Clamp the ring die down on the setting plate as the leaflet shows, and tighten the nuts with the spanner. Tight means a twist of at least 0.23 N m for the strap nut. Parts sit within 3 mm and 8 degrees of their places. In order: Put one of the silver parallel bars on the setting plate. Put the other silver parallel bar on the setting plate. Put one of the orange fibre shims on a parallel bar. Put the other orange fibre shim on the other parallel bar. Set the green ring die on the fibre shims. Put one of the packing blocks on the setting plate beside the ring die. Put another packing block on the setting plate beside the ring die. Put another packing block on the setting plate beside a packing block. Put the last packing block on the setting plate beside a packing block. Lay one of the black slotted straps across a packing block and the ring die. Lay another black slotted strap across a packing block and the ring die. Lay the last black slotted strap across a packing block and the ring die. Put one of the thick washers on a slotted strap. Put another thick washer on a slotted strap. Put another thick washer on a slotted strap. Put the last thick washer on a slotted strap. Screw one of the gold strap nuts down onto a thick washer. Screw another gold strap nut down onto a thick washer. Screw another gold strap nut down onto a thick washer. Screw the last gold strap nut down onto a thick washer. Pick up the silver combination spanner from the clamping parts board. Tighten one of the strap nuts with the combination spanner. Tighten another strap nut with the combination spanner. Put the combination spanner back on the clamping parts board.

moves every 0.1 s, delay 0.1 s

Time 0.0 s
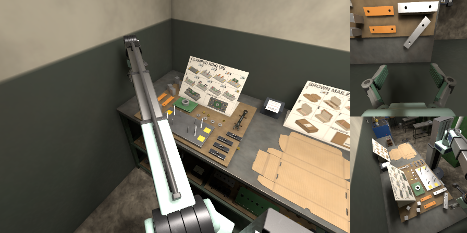C544 R432643485500600500444500417096e440591461

hold
R500500499500504500500
R501500498500510500500
R507500489500519500500
R515500478500530500500
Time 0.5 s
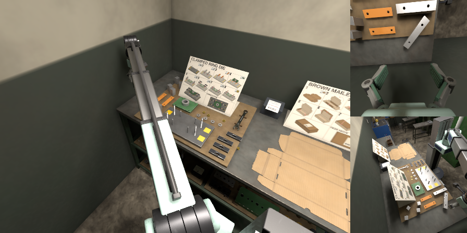C544 R433643484500600500439500421096e440590461

R522500468500538500500
R524500463500542500500
R524501463500543500500
R523501464500543500500
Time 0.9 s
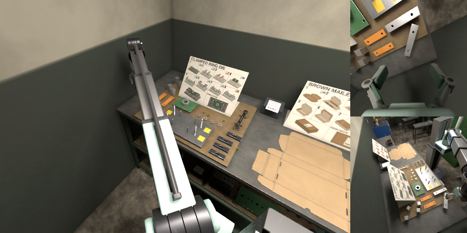C544 R439643474500600500412500453096e445591452

R523501465500543500500
R523501466500543500500
R524501464500543500500
R526501460500543500500
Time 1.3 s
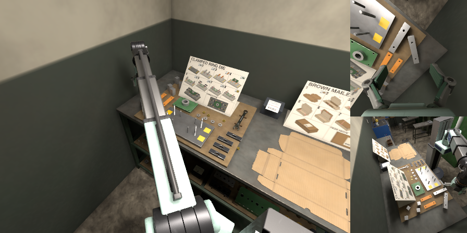C544 R447643462500600500400500501096e453591440

R524501463499540500500
R519501471499536500500
R512501482499528500500
R506501491500519500500
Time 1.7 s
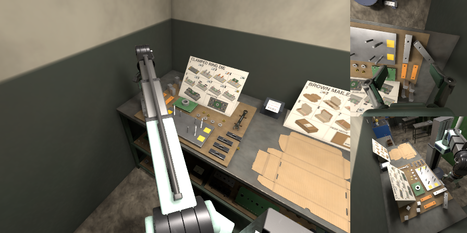C544 R455644451500600500411500545096e460592428

R503501496500511500500
hold
hold
hold
